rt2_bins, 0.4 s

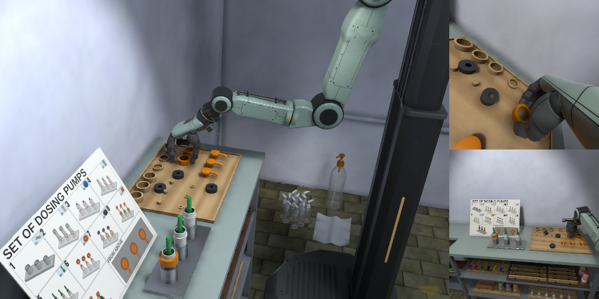R 616 70 28, 0 0 -100, 100 -6 0, 40, tips 20 26 149, 31 85 150, 8 85 149, -13 49 79. Camera 267 1446 883, 13 -86 -50, -98 -17 4

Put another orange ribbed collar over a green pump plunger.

0 127 131 135 128 128 128 202 128 132 128 128 125 128 128 124 128 128 128 125
